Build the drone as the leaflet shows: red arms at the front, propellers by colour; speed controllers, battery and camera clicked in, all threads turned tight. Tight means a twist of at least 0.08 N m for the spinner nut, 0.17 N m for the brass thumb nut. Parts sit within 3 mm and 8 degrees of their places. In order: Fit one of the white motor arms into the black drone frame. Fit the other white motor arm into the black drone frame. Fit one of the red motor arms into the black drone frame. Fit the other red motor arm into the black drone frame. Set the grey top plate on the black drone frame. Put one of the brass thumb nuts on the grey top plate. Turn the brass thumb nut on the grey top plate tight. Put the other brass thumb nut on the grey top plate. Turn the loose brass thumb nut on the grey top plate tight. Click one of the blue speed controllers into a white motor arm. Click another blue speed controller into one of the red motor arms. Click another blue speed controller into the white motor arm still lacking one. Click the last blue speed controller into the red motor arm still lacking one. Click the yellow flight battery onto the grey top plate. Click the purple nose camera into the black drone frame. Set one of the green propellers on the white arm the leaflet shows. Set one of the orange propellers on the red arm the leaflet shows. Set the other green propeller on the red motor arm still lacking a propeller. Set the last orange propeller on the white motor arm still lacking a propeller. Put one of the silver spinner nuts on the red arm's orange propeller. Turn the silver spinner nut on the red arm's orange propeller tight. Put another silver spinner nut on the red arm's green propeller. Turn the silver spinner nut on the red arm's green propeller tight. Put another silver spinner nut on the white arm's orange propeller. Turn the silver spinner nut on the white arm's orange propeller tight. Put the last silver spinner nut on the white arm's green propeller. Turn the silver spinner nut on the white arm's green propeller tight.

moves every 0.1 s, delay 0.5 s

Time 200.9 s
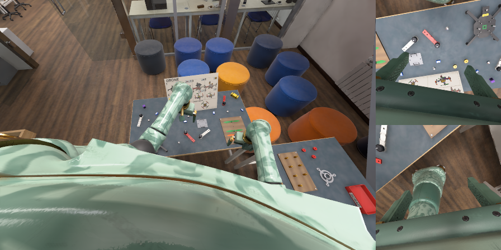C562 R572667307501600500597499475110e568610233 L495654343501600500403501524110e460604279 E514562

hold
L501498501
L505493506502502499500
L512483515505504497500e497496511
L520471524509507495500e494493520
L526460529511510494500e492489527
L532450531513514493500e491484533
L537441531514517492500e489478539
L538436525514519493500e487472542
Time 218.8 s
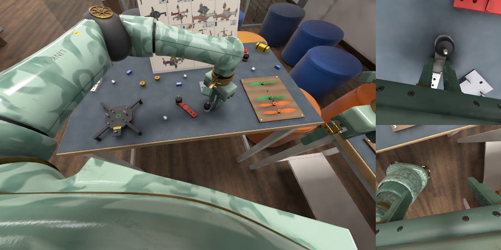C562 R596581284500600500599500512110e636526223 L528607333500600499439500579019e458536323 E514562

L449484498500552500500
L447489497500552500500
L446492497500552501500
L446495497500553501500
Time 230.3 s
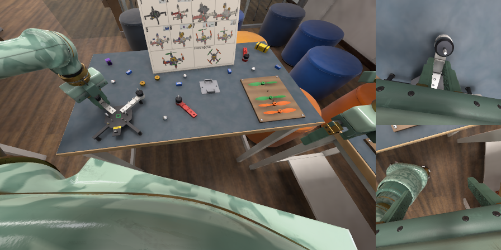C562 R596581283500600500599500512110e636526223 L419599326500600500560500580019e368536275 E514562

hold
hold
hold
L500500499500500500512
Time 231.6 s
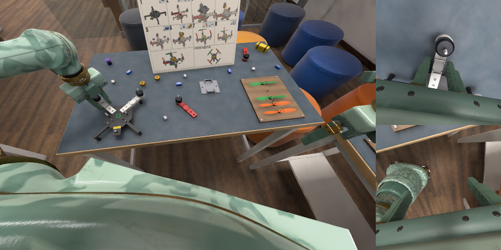C562 R596581283500600500599500512110e636526223 L419599326500600500560500580031e368536275 E514562

L465478537500481500500
L464487538500482500500
L469496534500486500500
L477507524500491500500
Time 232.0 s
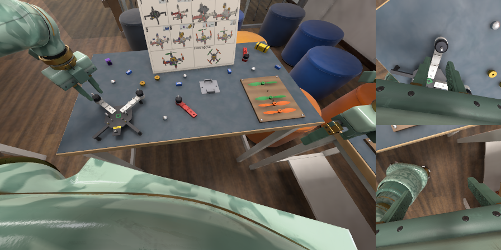C562 R596581283500600500599500512110e636526223 L415585329500600500551500586031e368534274 E514562

L486510514501495501500
L494507506
L498502501
hold
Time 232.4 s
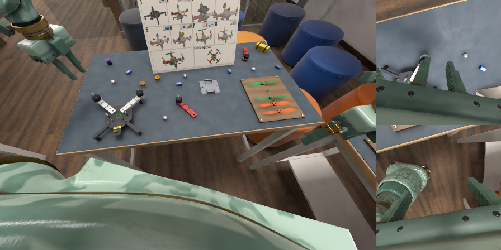C562 R596581283500600500599500512110e636526223 L401577345501600500528500596031e370535279 E514562

hold
B501500502
B504498509
B509496520
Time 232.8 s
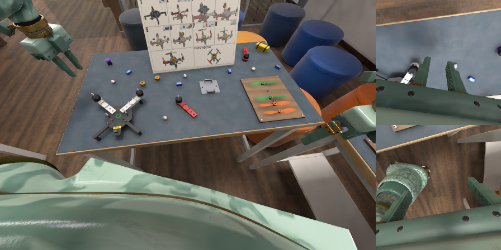C562 R596581283500600500599500512110e636526223 L396580350501600500521500598031e372537283 E514562

B514495532
B518494543
B521492552
B525491559
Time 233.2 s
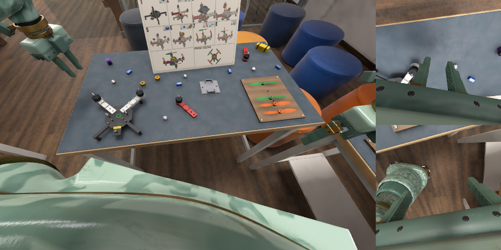C562 R596581283500600500599500512110e636526223 L396580350501600500522499598031e372537283 E514562

B527490563
B529490567
B529490568
B529490567
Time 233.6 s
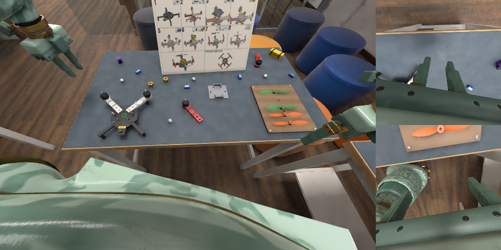C562 R596581283500600500599500512110e635526219 L396580350501600500522499598031e372537284 E514562

B527490563
B525491559
B521492551
B518493542
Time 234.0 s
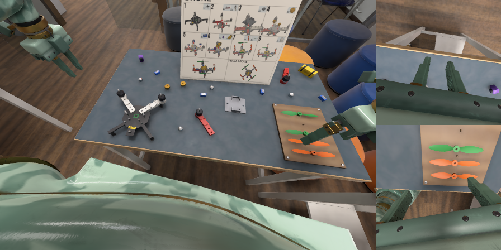C562 R596581283500600500599500512110e635526218 L396580350501600500522499598031e372537284 E514562

B513495532
B509497521
B504498510
hold
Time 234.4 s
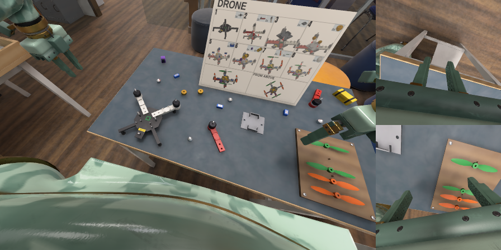C562 R596581283500600500599500512110e635526219 L396580350501600500522499598031e372537284 E514562

hold
hold
hold
R484500501500500500460
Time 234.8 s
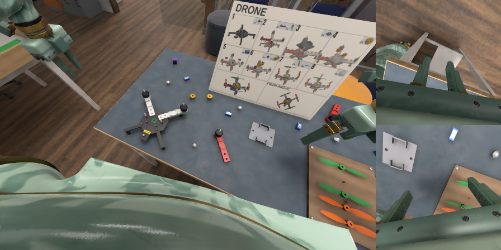C562 R596581283500600500599500512110e636526222 L396580350501600500522499598031e371537282 E514562

R467501501500499500460
R450501502500498500460
R440501503500498500465
R435502503500498500500
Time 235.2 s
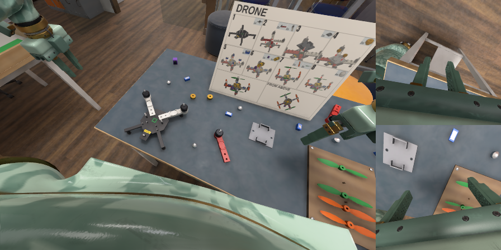C562 R596581283500600500599500512110e636526223 L396580350501600500522499598031e371537283 E514562

R433502503500498501500
R433503503500498501500
R433504503500498501500
R436510503500498501500
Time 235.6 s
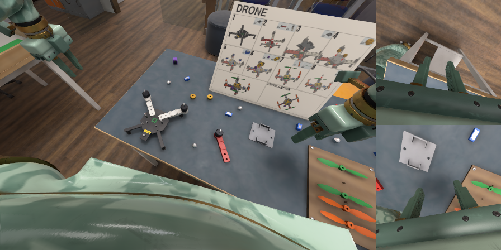C562 R580581284501600500599499514044e634523233 L396580350501600500522499598031e371537283 E514562

R442516503500498502500
R458522502500498502500
R476523500
R490515500
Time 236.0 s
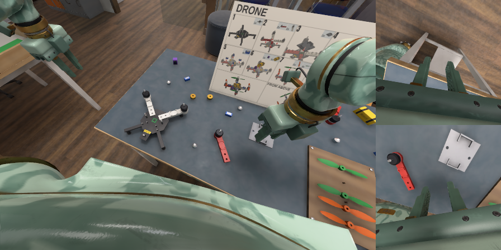C562 R553582286501600500599499516035e622516259 L396580350501600500522499598031e371537283 E514562

R497506500
hold
hold
hold
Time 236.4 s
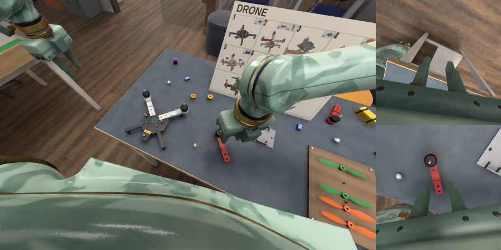C562 R532590287501600499598500519035e603516279 L396580350501600500522499598031e372537282 E514562

hold
R501511501501500499500
R502522503502501499500
R502526503
R501523501501501500500
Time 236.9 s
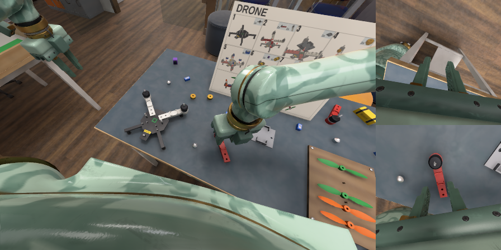C562 R530593287500600500598500519035e600519282 L396580350501600500522499598031e371537282 E514562

R500517500
R500511500
hold
R500502499
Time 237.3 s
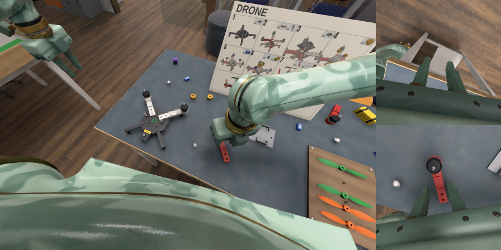C562 R531599288501600501598499518035e600522283 L396580350501600500522499598031e372537282 E514562

hold
R500500499500500500474
hold
hold
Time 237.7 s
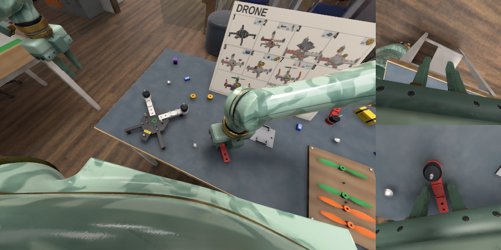C562 R531606289501600502598499518035e599528284 L396580350501600500522499598031e372537282 E514562

hold
hold
R500499500
hold
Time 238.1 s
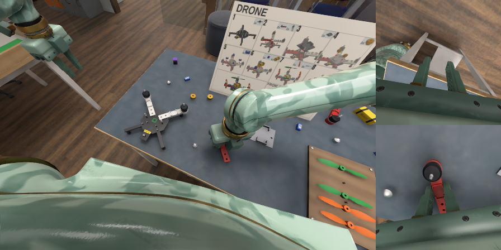C562 R531606289501600502598499518019e599529284 L396580350501600500522499598031e372537282 E514562

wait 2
R498484500500491500500
R495470500500480500500
R488468500500466500500e494486502
R481474500500454500500e486496507
R476480501501449500500e479503511
R473484501501448500500
R471488501500448500500
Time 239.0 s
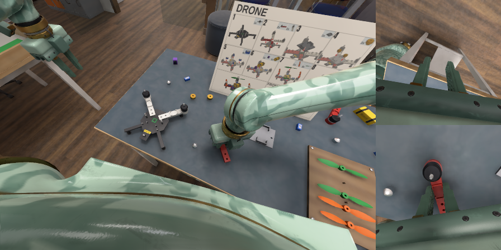C562 R531604289501600502597499522019e599527283 L396580350501600500522499598031e371537282 E514562

R471490501500448500500
R470492501500448500500e472515511
R470493501501448500500e471518510
R470495501501449500500e470518509
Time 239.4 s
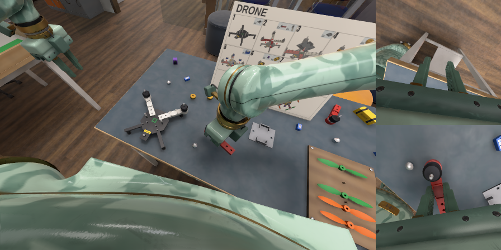C562 R523592289501600502568498574019e594524286 L396580350501600500522499598031e371537283 E514562

R469496501501448500500e469518508
R469496502500448500500e469519506
R469496502500448500500e469520504
R469497501500448501500e468521502
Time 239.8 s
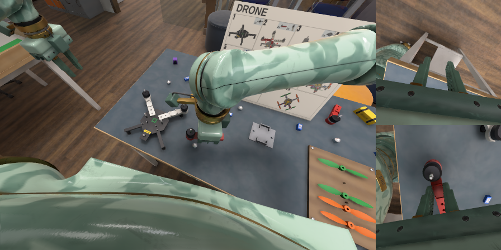C562 R511588290501600501497499600019e583528291 L396580350501600500522499598031e371537282 E514562

R469499501501448501500e468522499
R469502501501448501500e467524497
R470505501501451500500e467526494
R475514501501463500500e473530492
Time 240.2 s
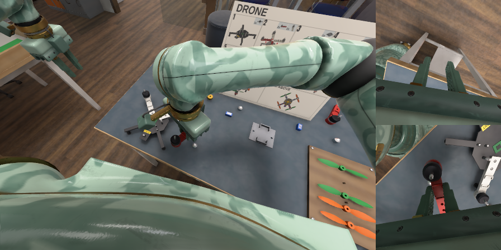C562 R498586290501600502429500571019e569535294 L396580350501600500522499598031e372537282 E514562

R482521501501476501500e482528492
R492516500500489501500e492518495
hold
R500500500501500500500
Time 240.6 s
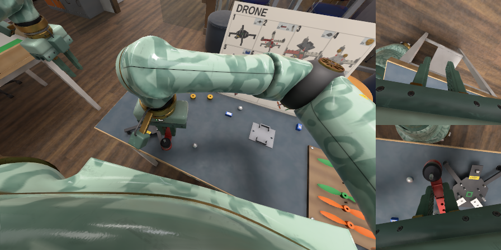C562 R485586291501600501400501502019e555545294 L396580350501600500522499598031e372537282 E514562

hold
R500500499500500500500
hold
R501502500
